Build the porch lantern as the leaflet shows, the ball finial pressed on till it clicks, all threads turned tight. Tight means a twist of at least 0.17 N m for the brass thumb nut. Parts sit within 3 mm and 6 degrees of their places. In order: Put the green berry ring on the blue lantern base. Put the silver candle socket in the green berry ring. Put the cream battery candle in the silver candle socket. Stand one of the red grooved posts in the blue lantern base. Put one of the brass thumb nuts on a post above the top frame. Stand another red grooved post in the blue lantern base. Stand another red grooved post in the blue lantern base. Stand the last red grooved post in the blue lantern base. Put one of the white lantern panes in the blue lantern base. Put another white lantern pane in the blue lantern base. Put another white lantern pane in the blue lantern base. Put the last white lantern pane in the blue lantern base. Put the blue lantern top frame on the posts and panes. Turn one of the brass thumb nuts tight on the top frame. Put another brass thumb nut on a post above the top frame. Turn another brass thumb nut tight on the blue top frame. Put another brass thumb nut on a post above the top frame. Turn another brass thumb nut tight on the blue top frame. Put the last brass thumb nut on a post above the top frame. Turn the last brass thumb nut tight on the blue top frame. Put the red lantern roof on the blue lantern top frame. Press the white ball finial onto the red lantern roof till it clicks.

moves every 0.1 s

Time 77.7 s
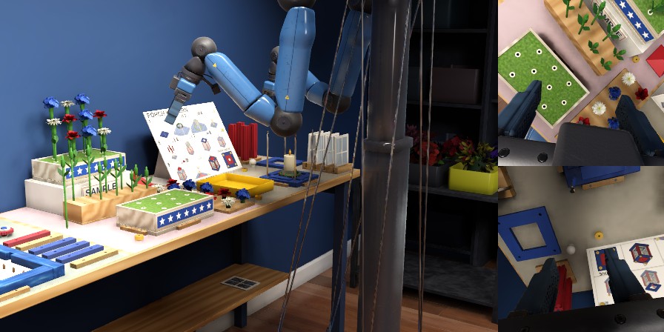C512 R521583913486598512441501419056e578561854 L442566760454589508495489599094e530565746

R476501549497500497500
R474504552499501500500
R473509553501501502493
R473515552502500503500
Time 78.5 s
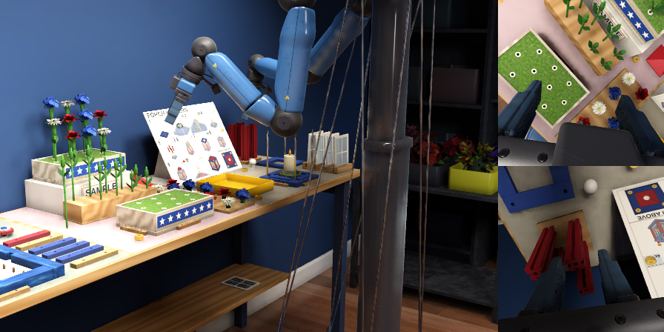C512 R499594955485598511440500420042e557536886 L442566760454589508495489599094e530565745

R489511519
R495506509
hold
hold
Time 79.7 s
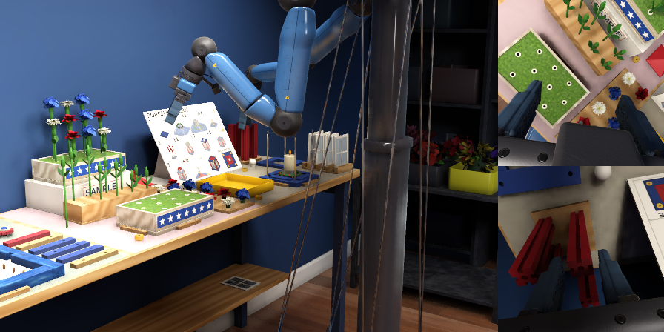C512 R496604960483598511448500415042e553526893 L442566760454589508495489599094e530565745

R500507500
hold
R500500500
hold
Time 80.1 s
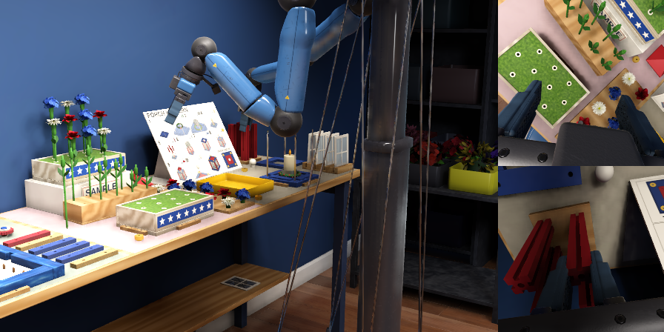C512 R496607960482598510448500415026e552524894 L442566760454589508495489599094e530565745

hold
R500491500 L498507492501497498500
R500482500 L496516482502494496500
R500478499 L493525472503491494500
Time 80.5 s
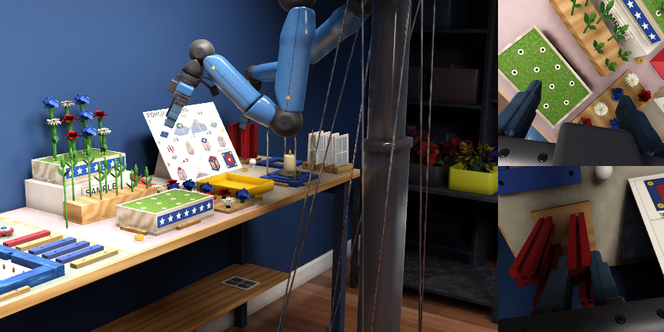C512 R496604961482598510448500414025e553527892 L442569758456590507492488599094e530565745

R500477499 L491531464504489493500
R500479499 L490536459504487492500
R500484500 L490538457504486491500
R500492500 L490538456503485491500
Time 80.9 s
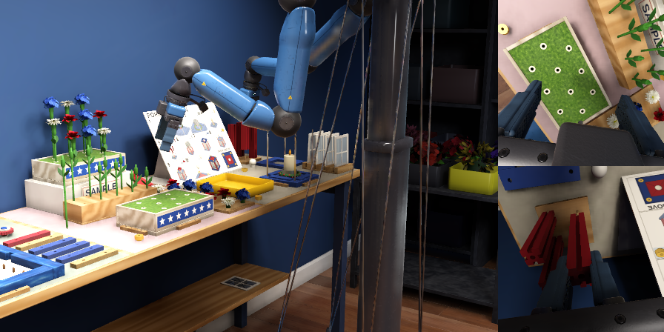C512 R496594960482598511448500415025e554529891 L437585739467594506471484594094e528565744

L489538457502485491500
L489538457502485491500
L489537456502485492500
L489537456501485492500
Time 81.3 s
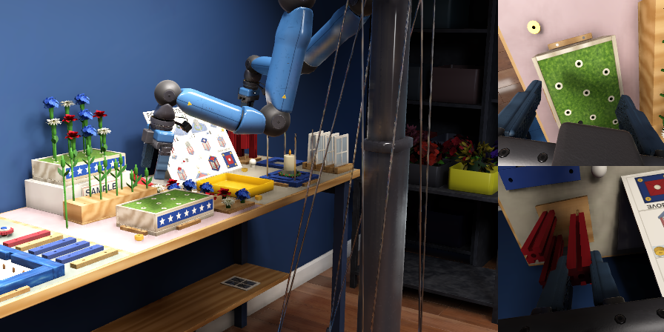C512 R496594960482598510448500415025e554529891 L433603720479598504448485584094e519564739

L489538457500485491500
L489538457500485492500
R500499500 L490538458499485492467
L493539468499486492500
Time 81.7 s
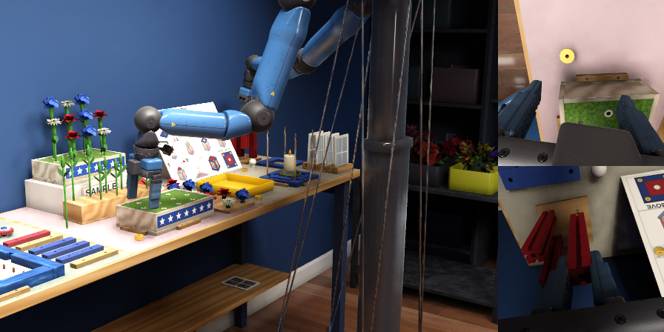C512 R496594960482598511448500415025e554529891 L429620701492600502429493570094e507560732

L495539478499487493460
L498531489499490495460
L499520496498494497460
L500509500499497499463
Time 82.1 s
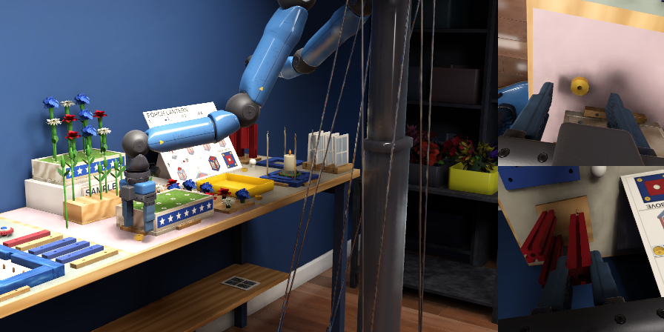C512 R495594960483598511448500415025e554529891 L427633695500600501419499559067e498555727

hold
hold
hold
hold
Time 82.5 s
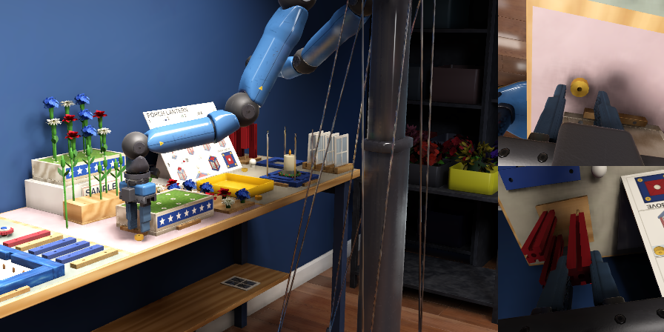C512 R496594960482598511448500415025e554529891 L427634695500600500418500557037e498555727

hold
L500508498
L500515496499501500500
L500515497
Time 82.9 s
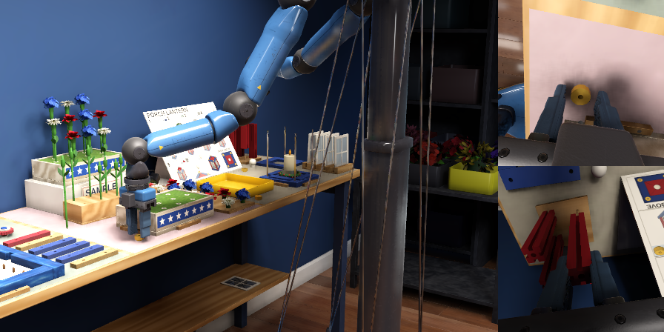C512 R496594960482598511448500415025e554529891 L427639694500600500418501558037e496554726

L500511498500500500463
L500507499
hold
hold
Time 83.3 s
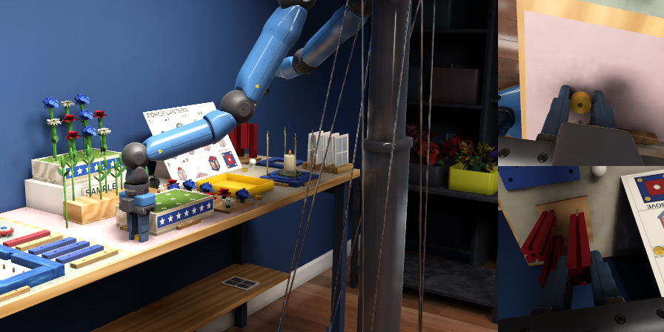C512 R496594960482598511448500415025e554529891 L427641694501600500418500558024e495553725

L500500500
hold
hold
R496492490501499500500 L502488500
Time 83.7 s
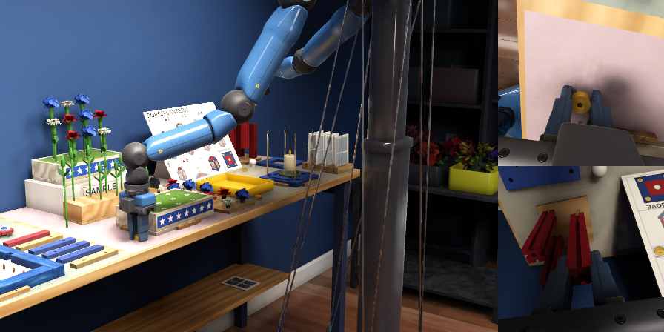C512 R496593960482598511448500414025e554529891 L427641694501600500418501558023e494553725

R492483478501497500500 L505476501500499501500
R488475467500495500500 L513465502499498501500
R484469459500494501500 L520456502499497501500
R483467455500494501500 L525454503500497501500
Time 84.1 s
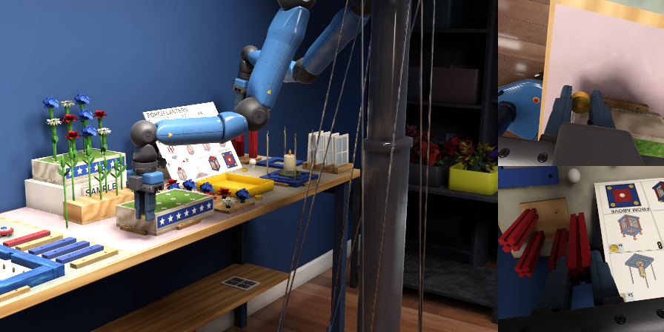C512 R489582945481598511455501411025e554538882 L433624695498600499417499555023e505559730

R482467454500493500500 L529456504500497501500
R481470453500493500500 L536462505499497501500
R480474451499493500500 L541468506499497501500
R479479449499493500500 L543474506500497501500
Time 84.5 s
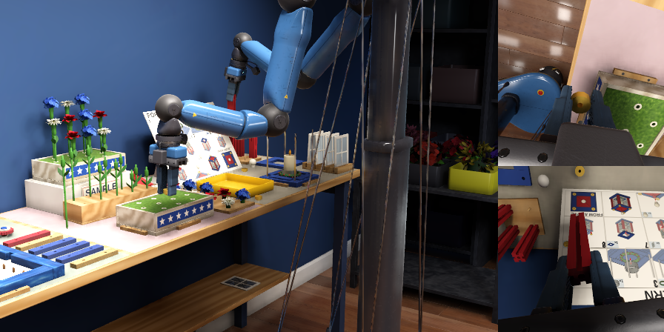C512 R483570926480598509463501407025e551542872 L447610697496600497414498552023e519564736

R478482447500493501500 L542480506500497501500
R478486446500493501500 L533486505500497500500
R478488446500493501500 L522491503
R478488447501493501500 L511496501
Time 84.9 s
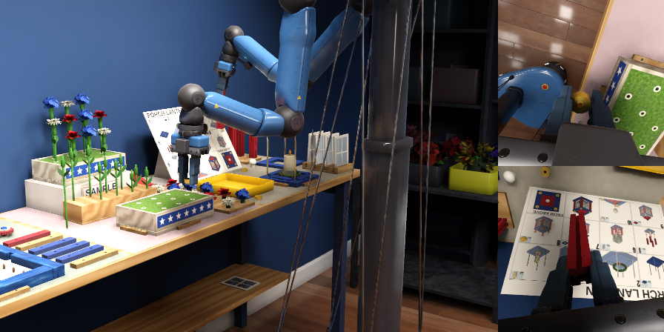C512 R472563900477597507474501403025e547544862 L462602700495600497413497549023e530565741

R478489447501493502500 L503499500500500500500
R477489447501493503500
R478489448501494504500
R479489448501494504500 L501500500
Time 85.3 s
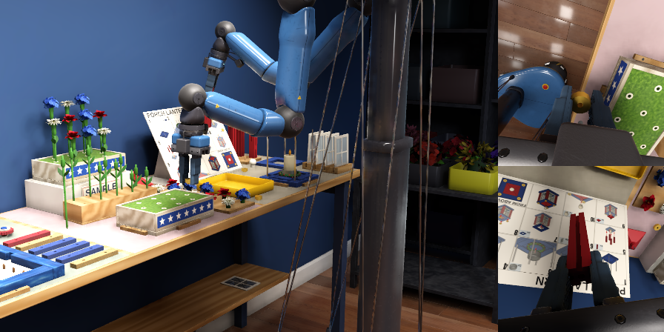C512 R462558876472596507484503401025e544545852 L462602700495600497413497549023e531565741

R479489447501493503500
R479488447501493502500
R479489447500493501500
R478489447500493500500
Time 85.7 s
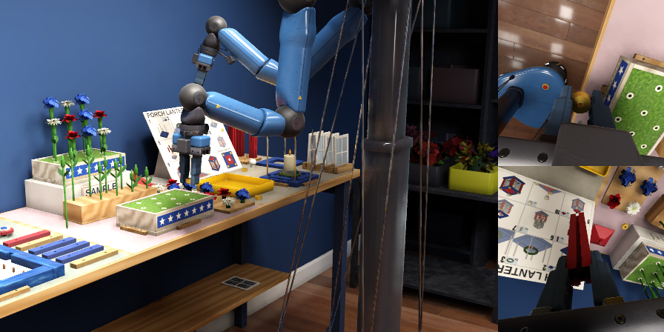C512 R453553852469595505494504400025e538543842 L462602700495600497413497549023e531565741

R479489448500494499500
R481489449500494498500
R483490453500494497500
R487492464500495498500
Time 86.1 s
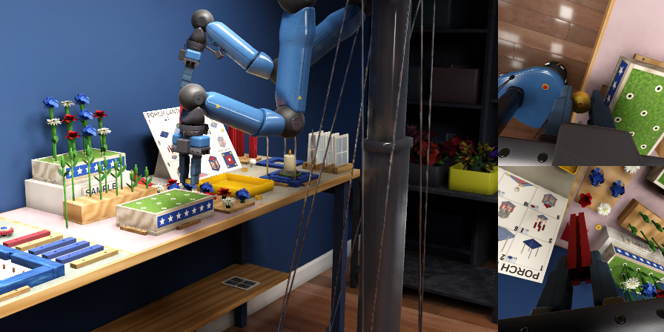C512 R446550833472596503503504400025e530535832 L462603700495600497413497549023e531565741

R491495477500497499500
R496498490
R499498497
hold
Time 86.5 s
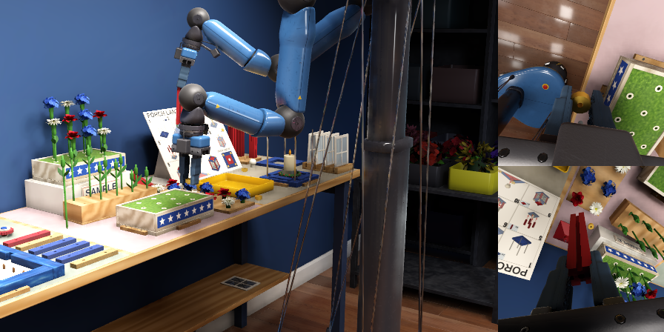C512 R443548826473596503505504400025e528532829 L462603700495600497413497549023e531565741

hold
hold
B499498501
B497494504
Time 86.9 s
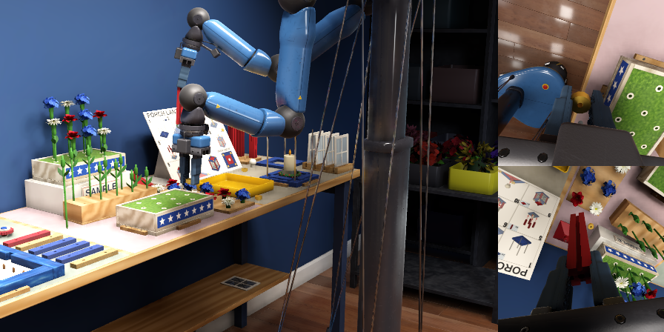C512 R444548826473596503506504400025e528532829 L463603699495600497413497548023e531565741

B494489507
B492485509
B489481511
B487477514
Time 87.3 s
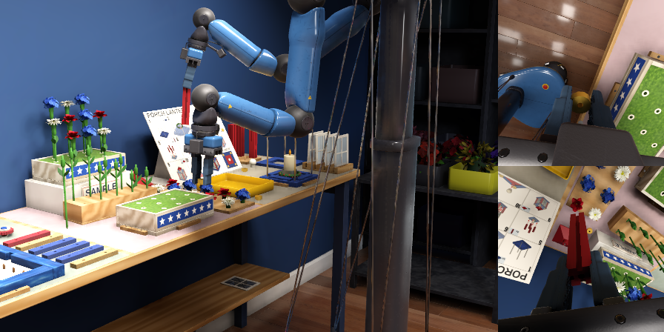C512 R449548825473596502509504400025e533532830 L473603699495600497411497546023e539565743

R502499501 B485473517
B484469519
B482466521
B481463522
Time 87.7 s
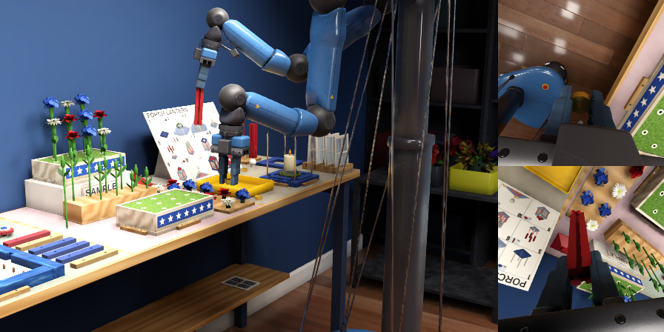C512 R461548824473596500515504401025e544532834 L492603700495600497408497540023e554565748

B479460524
R502499501 B478457526
B476455528
B475453529
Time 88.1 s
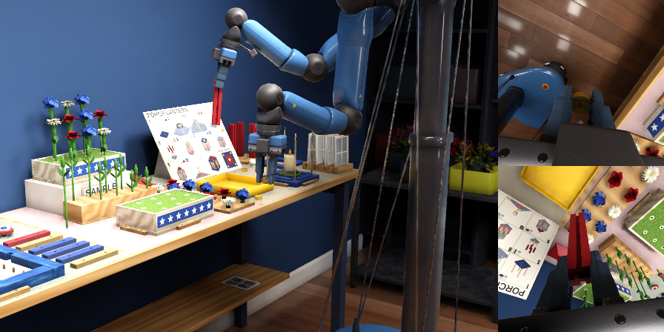C512 R477548825473596498523504403025e558533841 L518603703495600496405497532023e575565755

B474451530
B474450531
B473449531
B473448531
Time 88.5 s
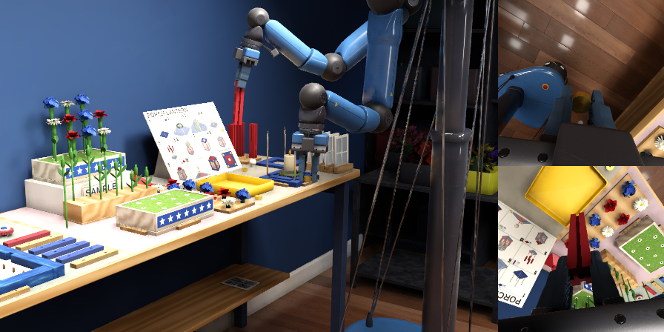C512 R495548826473596495532504405025e574533850 L548603709496600496403497523023e600565767

B473447532
B473448532
B473448532
B474449531
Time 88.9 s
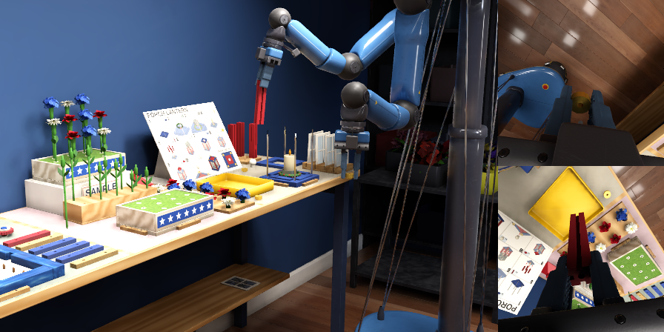C512 R514548830474596493541504409025e590533862 L578602719496600495401497514023e624565781

B474450531
B475452529
B476454528
B477456527
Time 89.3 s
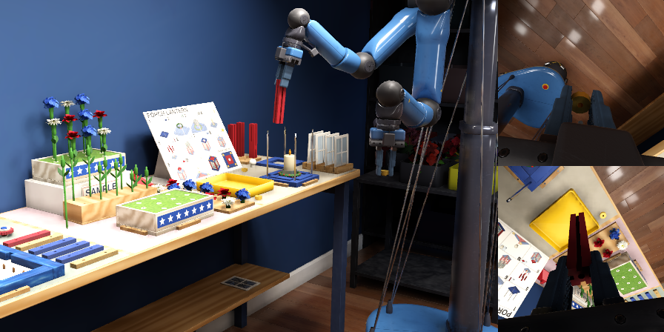C512 R531548835475596490549504413025e604533874 L604602730497600495400497505023e644565796

B478459526
B479461524
B481464522
B483468520
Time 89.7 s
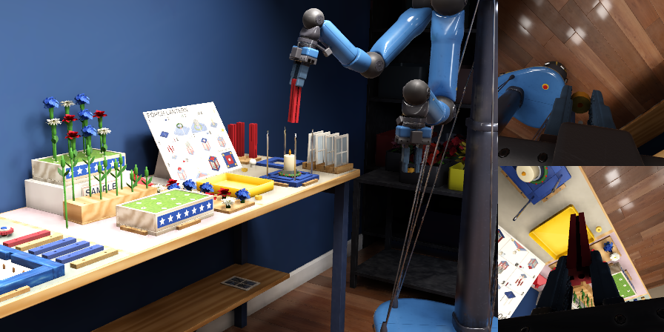C512 R544548840475596488555504417025e614533884 L624602741497600495400497497023e660565810

B485472517
B486475515
B488479513
B491483511
